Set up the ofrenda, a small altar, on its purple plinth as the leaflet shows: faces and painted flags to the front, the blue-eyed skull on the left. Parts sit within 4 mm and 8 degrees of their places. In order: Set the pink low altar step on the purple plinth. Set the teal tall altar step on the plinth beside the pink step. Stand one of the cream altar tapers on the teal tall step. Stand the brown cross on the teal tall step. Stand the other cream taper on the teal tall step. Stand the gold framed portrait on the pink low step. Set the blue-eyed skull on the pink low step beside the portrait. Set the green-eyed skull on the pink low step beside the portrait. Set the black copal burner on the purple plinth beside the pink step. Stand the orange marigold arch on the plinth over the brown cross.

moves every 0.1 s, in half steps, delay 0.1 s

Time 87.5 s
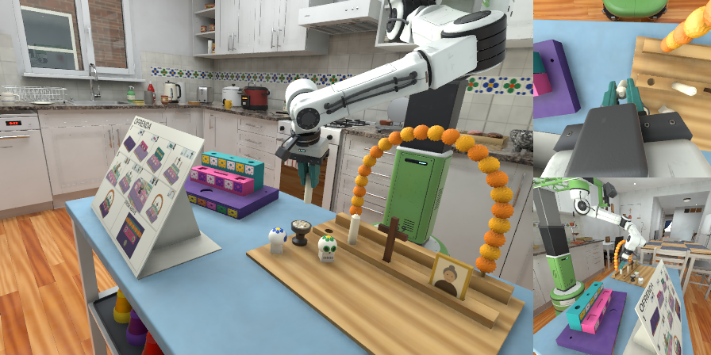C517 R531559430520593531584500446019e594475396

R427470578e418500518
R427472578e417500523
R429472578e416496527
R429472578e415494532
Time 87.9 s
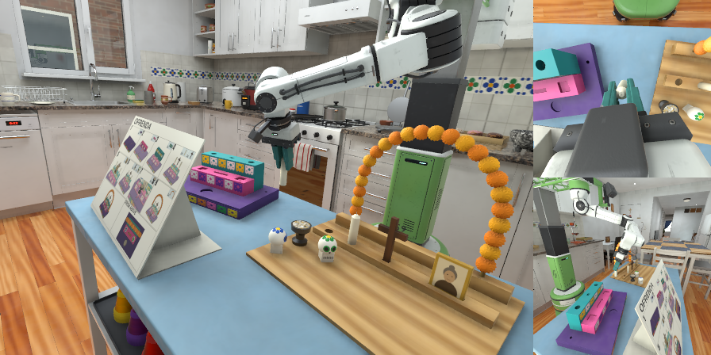C517 R512553448520593531584500446019e576474399

R427470576e415496538
R427470576e416492542
R429470578
R429470576
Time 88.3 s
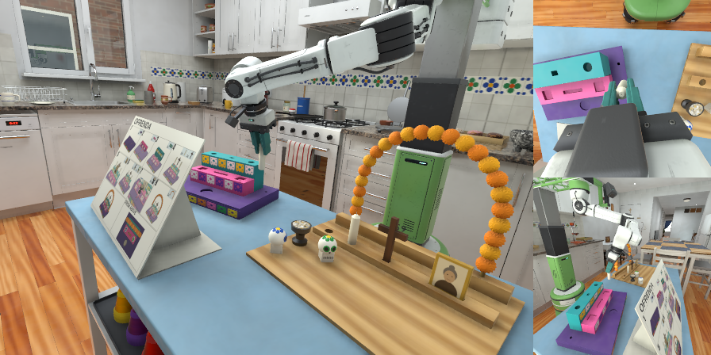C517 R496546465521593531584500446019e557473407

R429470576e423488556
R427470578e423484563
R427472578e426486568
R429472578e430488573
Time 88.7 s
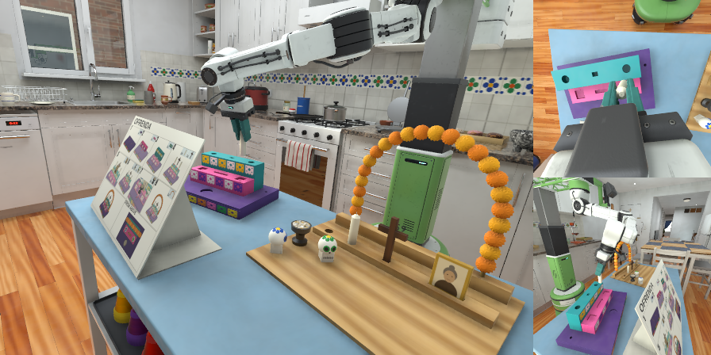C517 R480540481521593531584500446019e540471419

R429470576e434486578
R429472576e436488586
R429480576e440488593
R437502569
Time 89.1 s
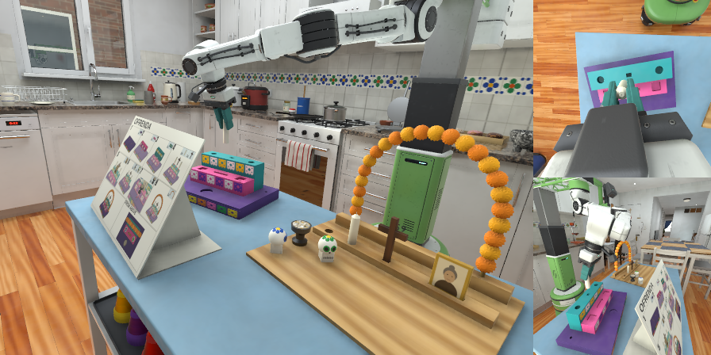C517 R464534497521593531584500446019e525468436

R446528558
R467548535
R484552517
R495542504
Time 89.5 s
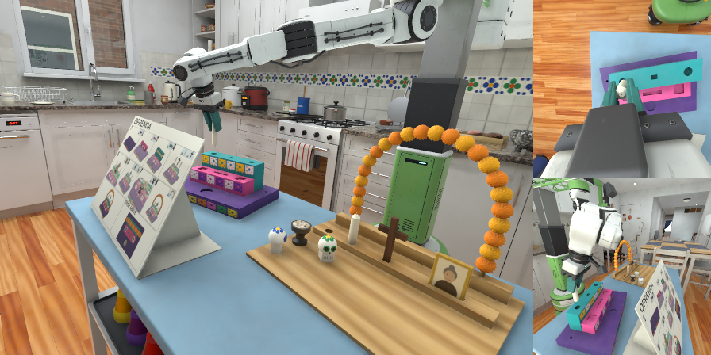C517 R455541507521593532584500446019e517470454

R498528501
hold
hold
hold
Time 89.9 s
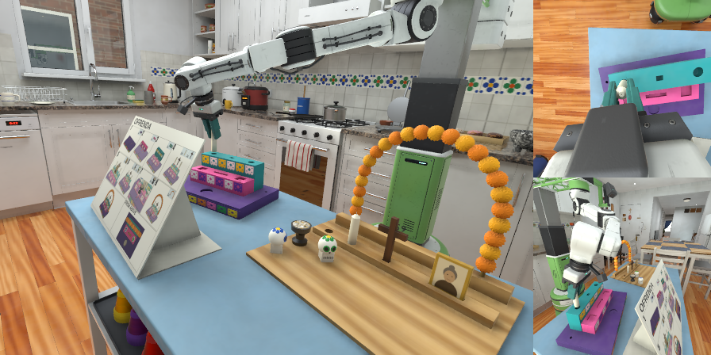C517 R454546508520593532584500446019e517474457

R500500500
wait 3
R500482500
R500468500498500501500
R503474503492500507500
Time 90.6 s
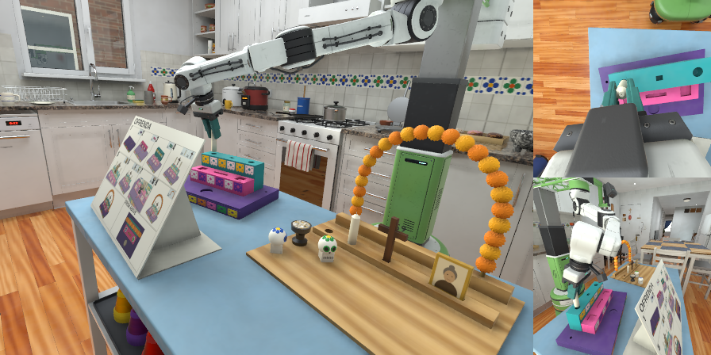C517 R454545508520593531584500446019e516473457

R506488507483500513500e497468482
R506498507474500518500e496460487
R503500503471500521500
R501504502473500521500
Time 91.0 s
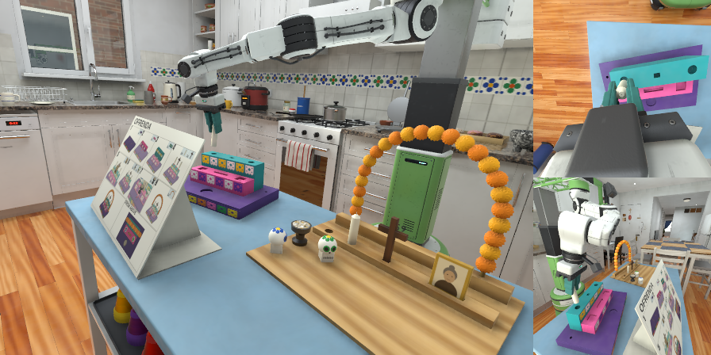C517 R455541508514596523584501446019e516467453

R500500500474500518500
R501500502477500515500
R501500502483500513500
R501500502488502510500
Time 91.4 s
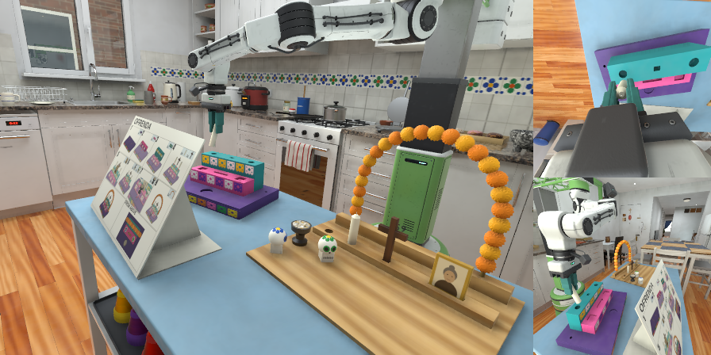C517 R455542509499600501584501446019e514461455

R502500499491500505500
hold
R500498500498500501500
hold
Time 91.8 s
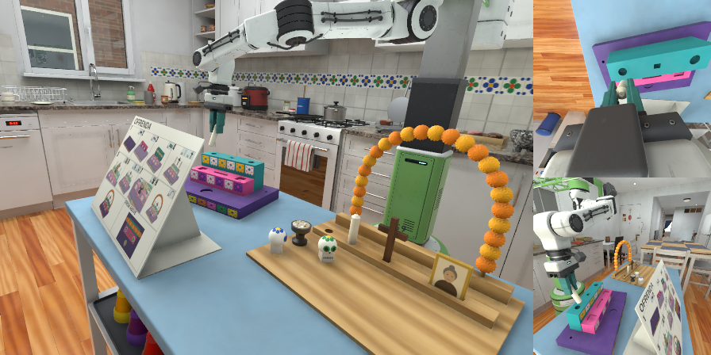C517 R455542509494600494584501445019e514459456

hold
R500500500
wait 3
R500500500503500497500
R499502498508500493500
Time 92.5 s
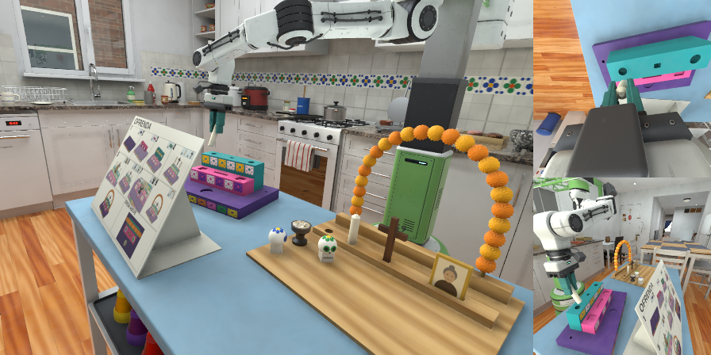C517 R455542509494600494584501445019e514459456

R499506498516500489500
R499508498521500485500e507524489
R499510496524500482500
R497510497526500482500
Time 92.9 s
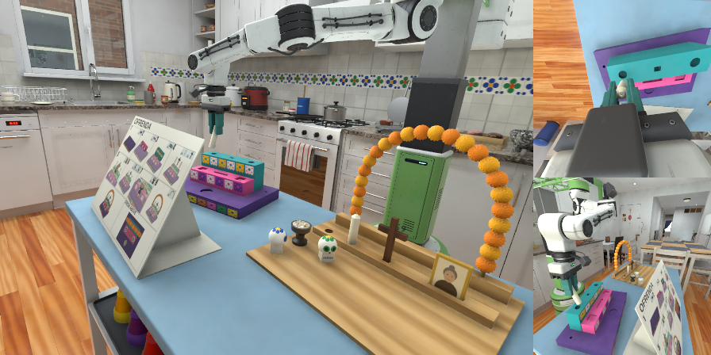C517 R455543508502600504584501445019e515463455

R497510497526500482500
R499508498523500485500
R500506500519500488500
R499504498516500489500
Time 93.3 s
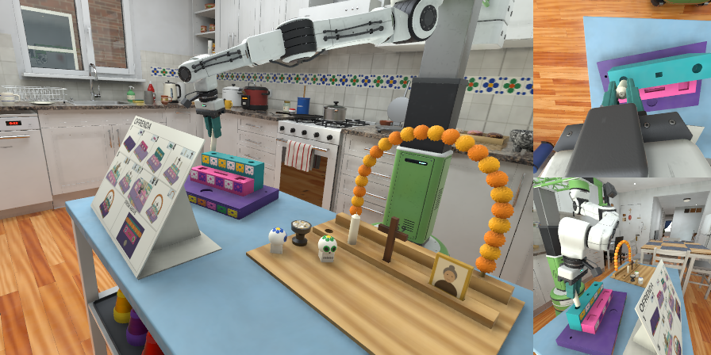C517 R454545508514596523584500445019e516470455

R499502498510500493500
R500502500505500496500
R500500500501500498500
hold
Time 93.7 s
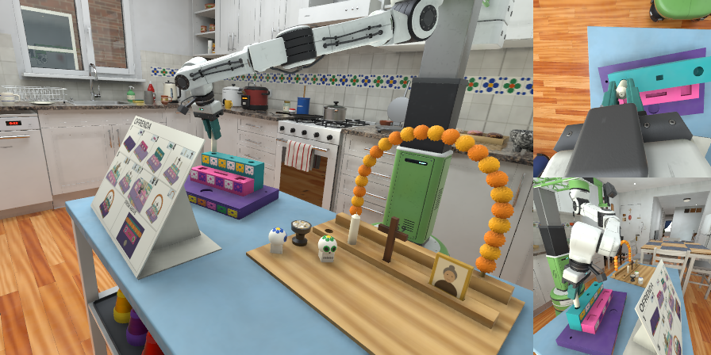C517 R454546507519593530584500445019e517474457

hold
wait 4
R500500500
R500504500
R500506500
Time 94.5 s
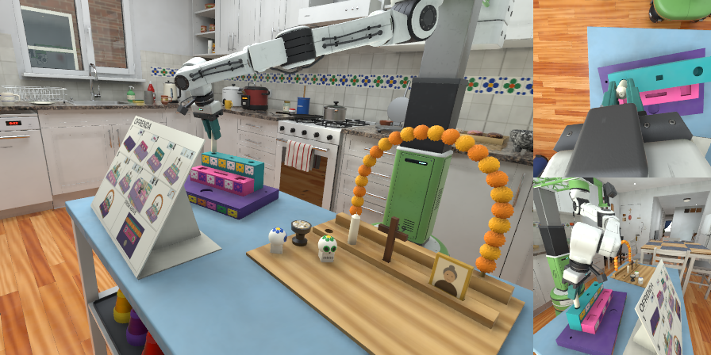C517 R454546507520593531584500445019e516474457

R500508500
R500508500
R501508502
R501508502
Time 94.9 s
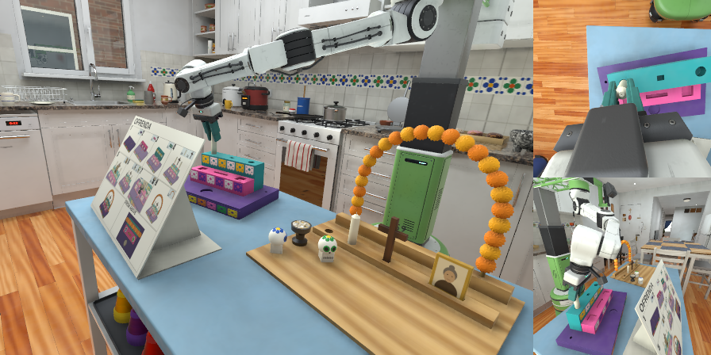C517 R454548507520593531584500445019e516475458

R500510500
R500510500
R500508500
R500508500
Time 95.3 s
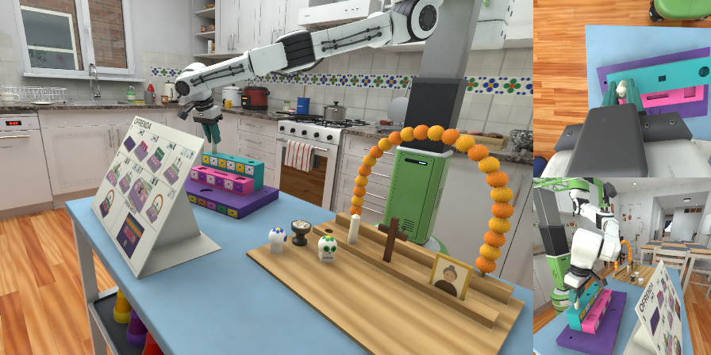C517 R454550507520593531584500445019e517476459

R500508500
R500506500
hold
hold
R500502500500500500512
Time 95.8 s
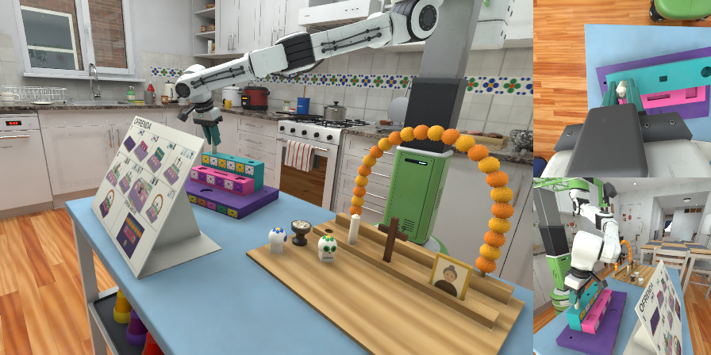C517 R454552507520593531584500445019e517477460

hold
hold
hold
hold
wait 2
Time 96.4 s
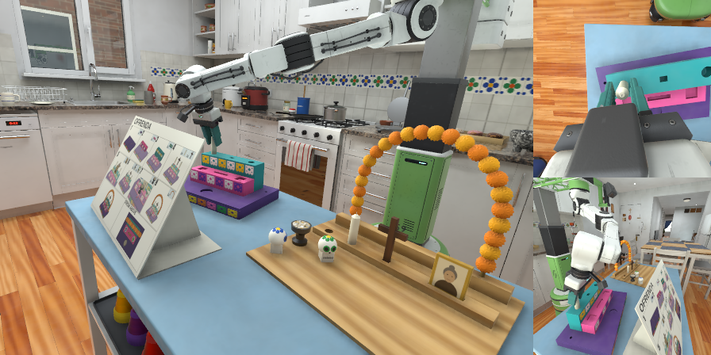C517 R454552507521593531584500445029e517477460

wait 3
R500482500
R500464500
R500440500e497464476
R507428496e498456465
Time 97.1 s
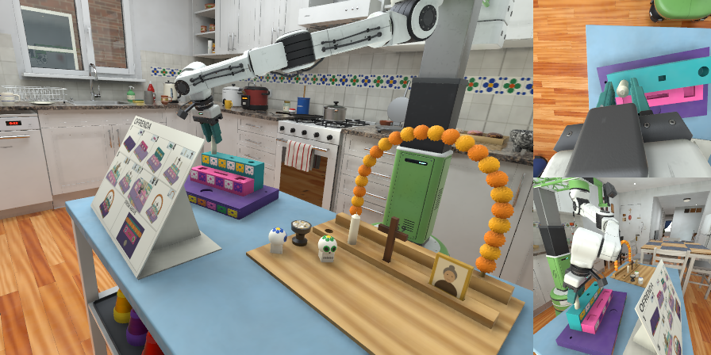C517 R454548507520593531584500445031e517475459

R527436471499492496500e512464436
R547456448496482493500e530478412
R564482429493474490500e545490399
R572500420492466488500e555496398
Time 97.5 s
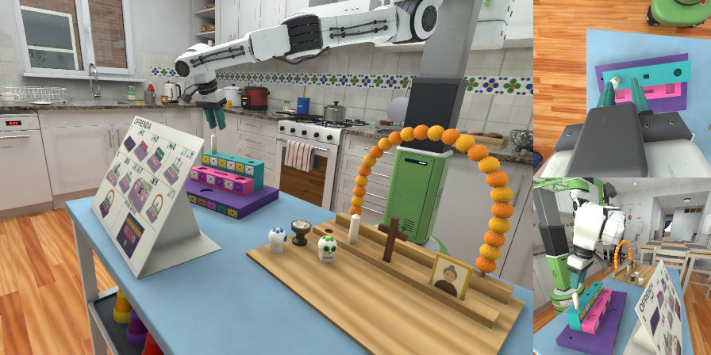C517 R459536502520593531587497451031e520468445

R575510417491460484500e561498404
R571508422491460484500
R546506453493474490500
R518502482
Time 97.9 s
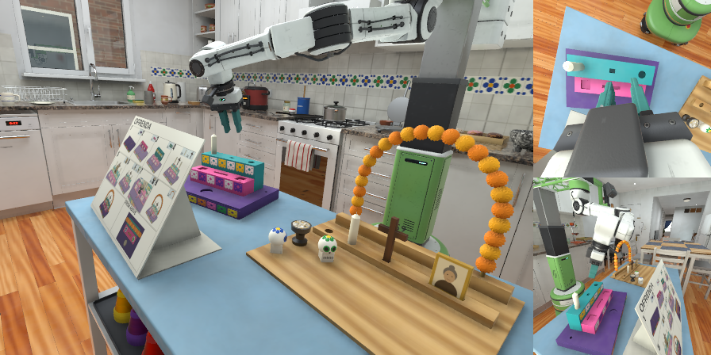C517 R475536485521593530596486477031e532467426

hold
hold
hold
hold
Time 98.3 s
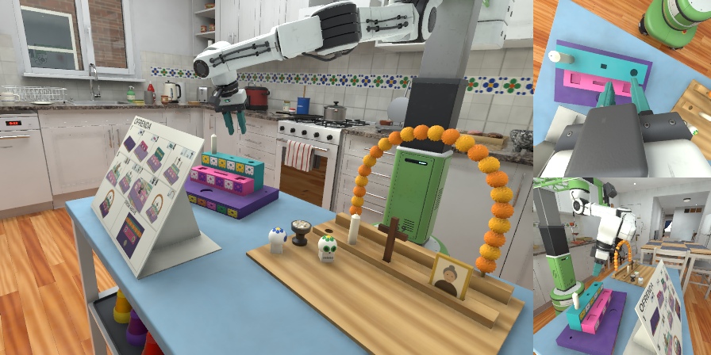C517 R477537483521593530597484481031e534467423

Re502510501
Re509530502
Re510544505
Re509546508
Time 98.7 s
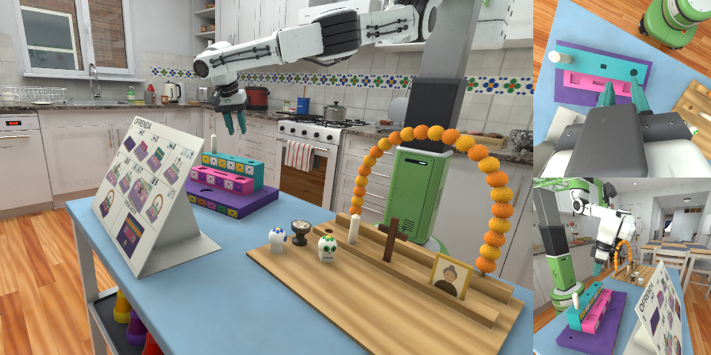C517 R477537483521593530597484481031e535470424

Re509546510
Re508542512
hold
hold
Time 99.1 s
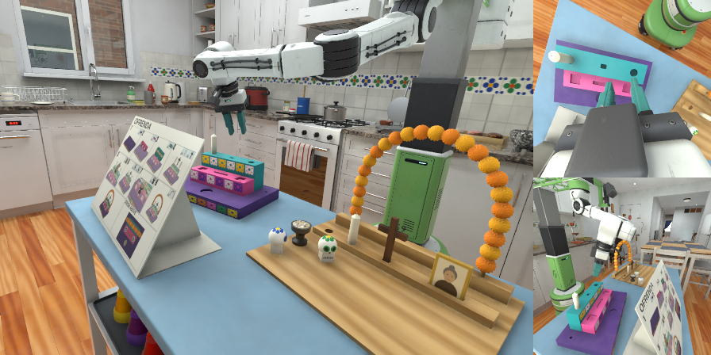C517 R477537483521593530597484481031e537480426

hold
R531504466493478492500
R563508431487456485500
R577508414486444481500
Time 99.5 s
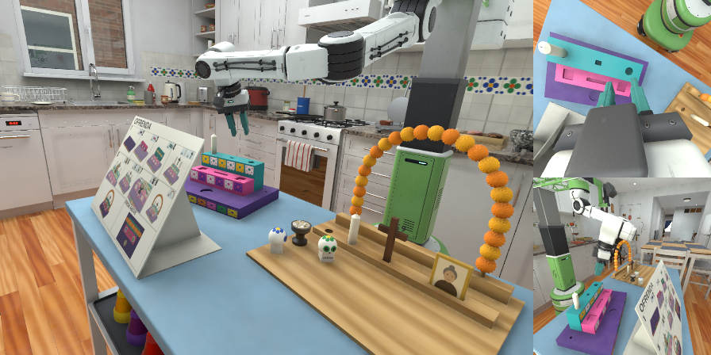C517 R480537481522593529597481487031e539481424

R576508419485442479500e580508439
R576510419484442480500e581502442
R575508417484440480500e585500448
R575508417483438478500
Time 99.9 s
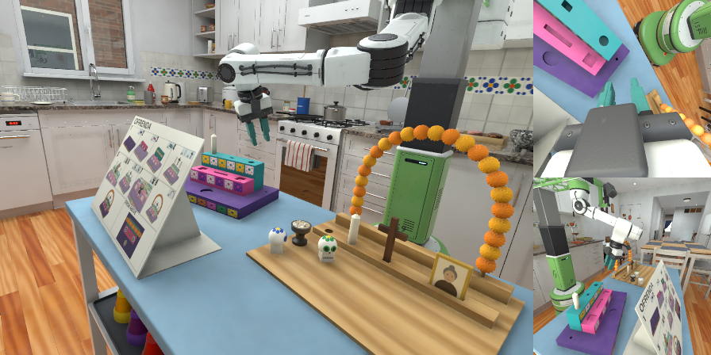C517 R498540461523593528588468536031e557483411

R575508417481438479500
R575510417481438479500
R575508417481438479500e585494470
R575508417481440479500e584492475
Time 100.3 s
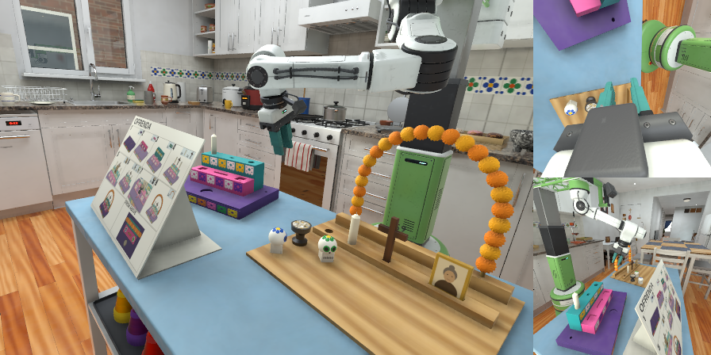C517 R515542443524593527555464575031e577484403

R575508417482440480500e584490479
R576508419482440480500
R576508419482440480500
R573508417482444480500
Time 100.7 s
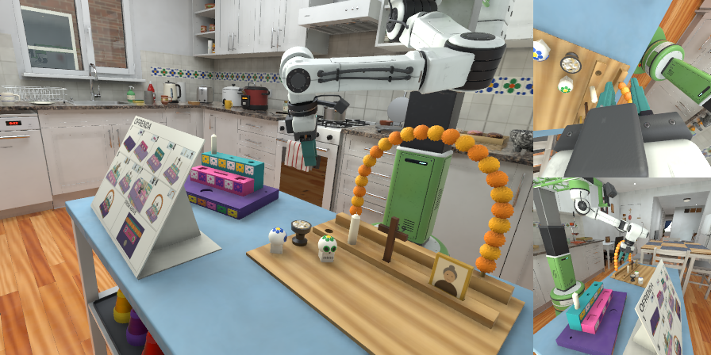C517 R532543426526593526511470595031e596482398

R573508417482446482500e571482493
R573508417483448484500
R575508417483452486500
R575508417483456486500
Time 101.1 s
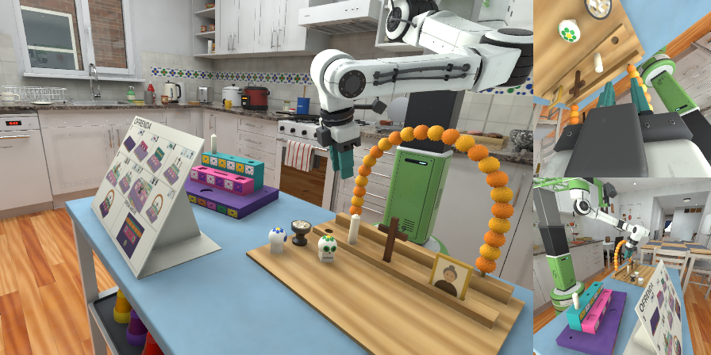C517 R548545408527593525469483594031e612480398

R574508419486460488500
R569508425488464489500e547484505
R563510431489470491500e539484503
R548520446492480494500e526494505
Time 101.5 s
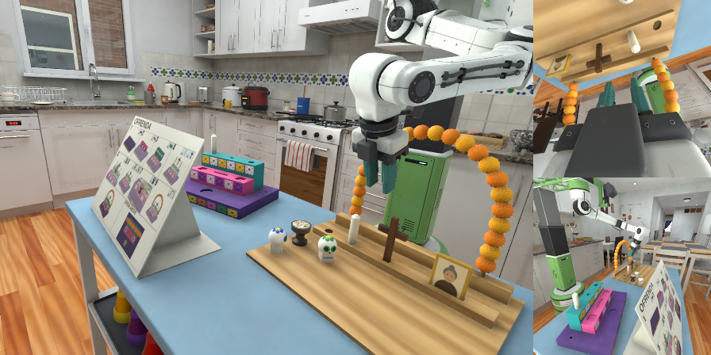C517 R564547392528593525442496581031e624478399

R533528463495490497500
R517528480498496499500
R507524494
R500514500
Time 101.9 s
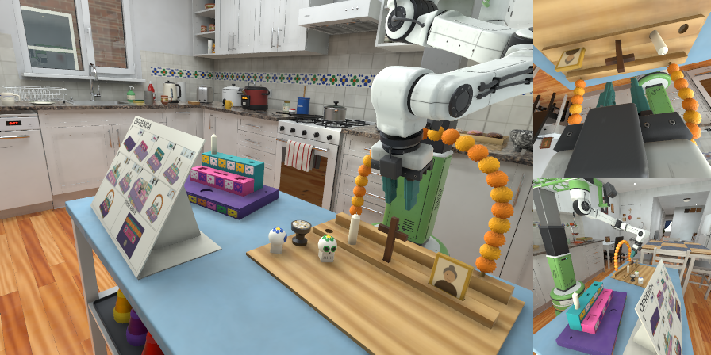C517 R570553385528593524436500577031e628478401

hold
hold
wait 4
R498512501
R496526499499502498500
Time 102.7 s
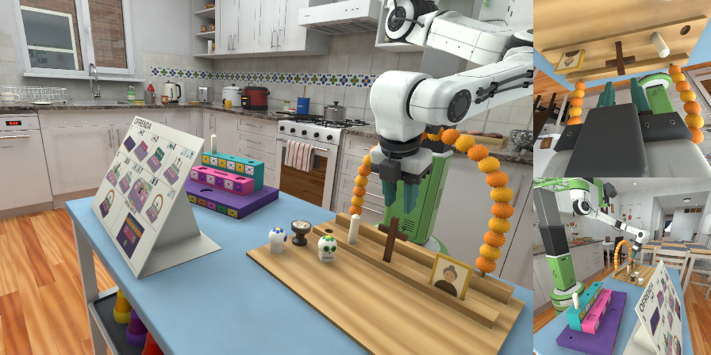C517 R570554385528593524436500577031e628479401

R496538499
R498540501
R501534502
R500526500
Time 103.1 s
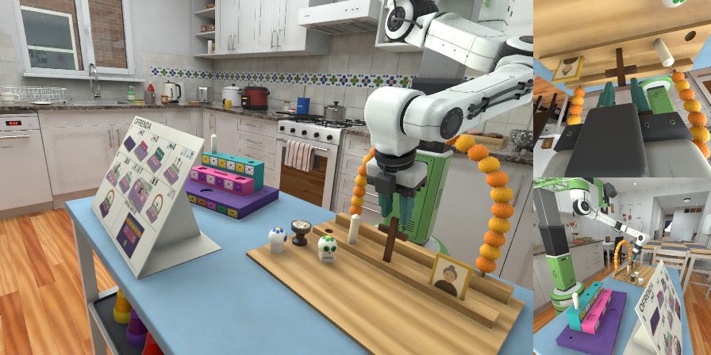C517 R569561385529593524437500577031e625482401

hold
R500504500
hold
R501500502500500500469
hold
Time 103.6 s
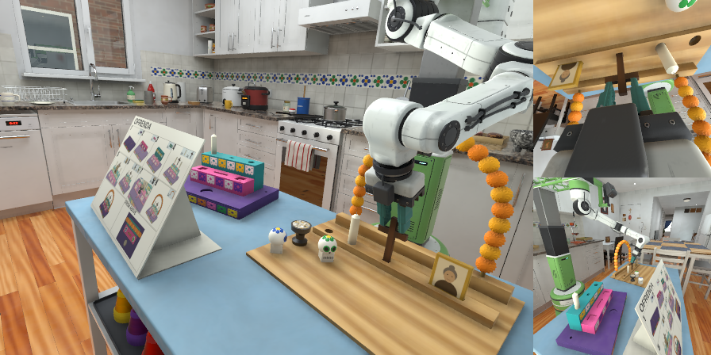C517 R569565385529593523437501577031e624484402

hold
R500498500
hold
hold
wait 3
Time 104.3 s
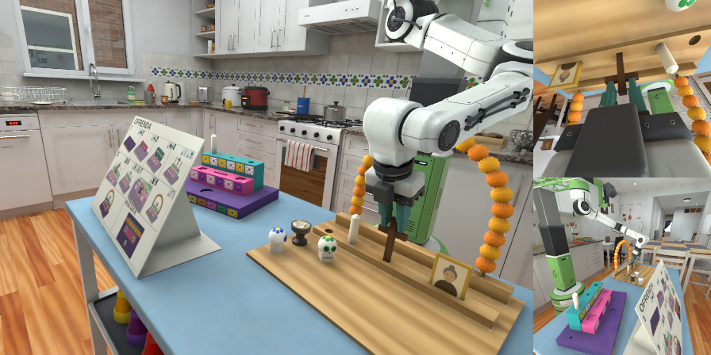C517 R569565385529593523437500577020e624484402

hold
hold
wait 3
R500484500
R500464500
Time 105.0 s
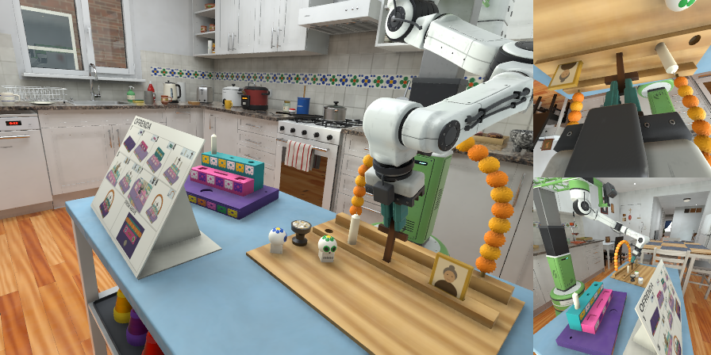C517 R569565385529593523437500577013e624484402

R497442503e509466489
R492426509
R483418520
R472422533e495456485
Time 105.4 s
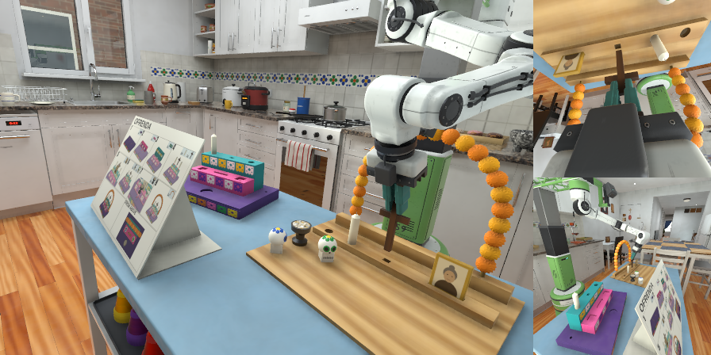C517 R569556385529593523437501578013e626478400

R459434550500498500500e480452481
R446448564502496499500e468470484
R437468575502494499500e455498490
R432484581500494500500e448514495
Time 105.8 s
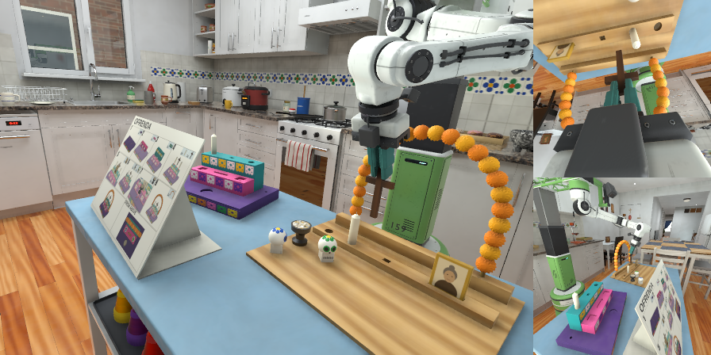C517 R560539395529593523436501577013e623470397

R431490583500494500500e443516496
R431492583501494502500e439516497
R431492583501494502500e434518501
R431492583500492500500e430520504
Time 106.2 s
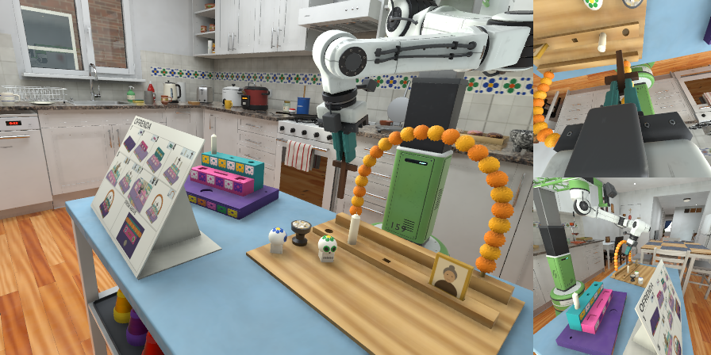C517 R547537410528593524433501574013e610473395

R431492583500492500500e425514506
R432494585502492501500e426516510
R429492584502492501500e420512513
R428492582500492500500
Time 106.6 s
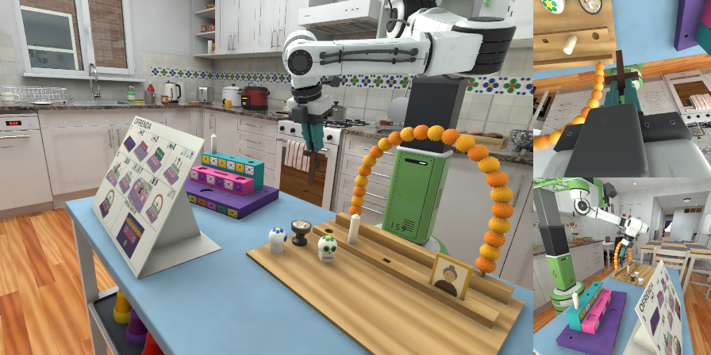C517 R531535428527593526429501570013e594476396

R431492583500492500500
R432492585501490502500
R431492583501490502500
R431492583501492502500e416498533
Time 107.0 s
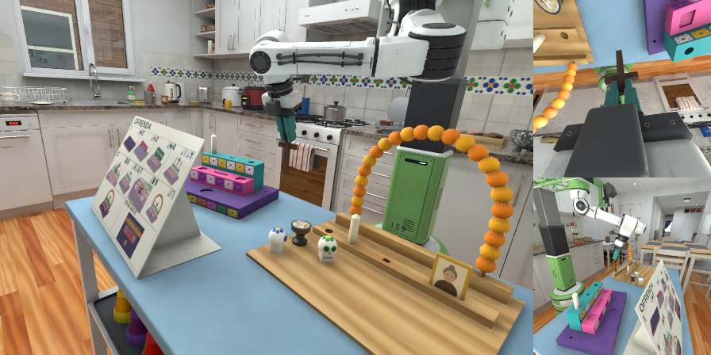C517 R514533448525593528424501565013e576479401

R431494583500492500500
R431492583500492500500
R429492584501492502500
R431492583501494502500e422492553
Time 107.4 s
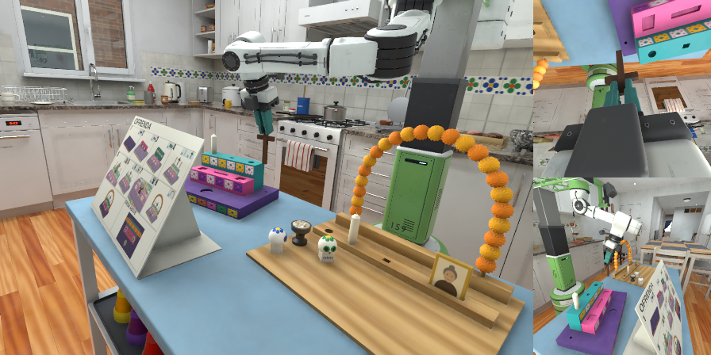C517 R498532465523593530420501560013e557479409

R431492583501494502500
R430492581501494502500
R435494576501494502500
R442496570
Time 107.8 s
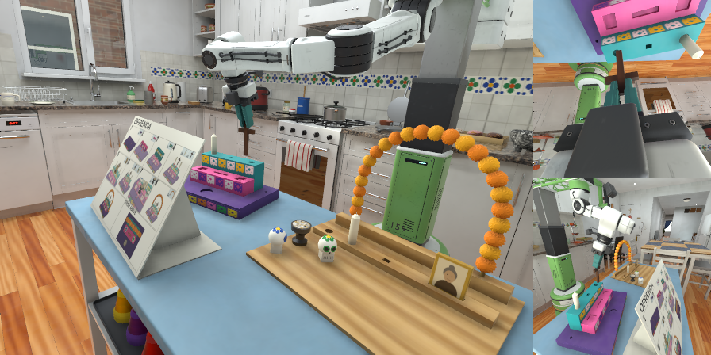C517 R483530483522593531417500556013e540478421

R455508553500498500500
R469522536500498500500
R484526517
R493520506
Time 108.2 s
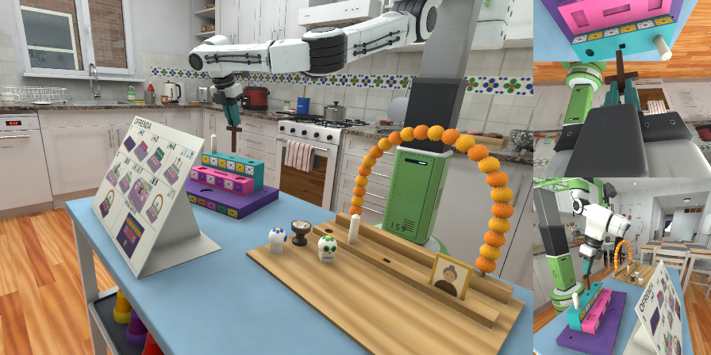C517 R473531494522592531416501555013e530478433

R500512500
hold
hold
hold
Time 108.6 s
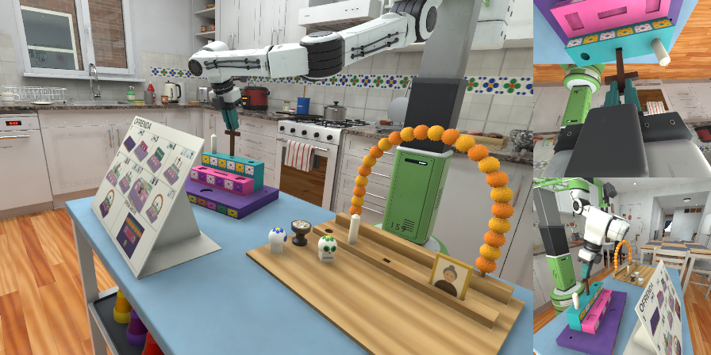C517 R472535496521593532416500555013e530480434

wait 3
R500500500
R498504501
R498506501500502500500
R500508500
R502508499
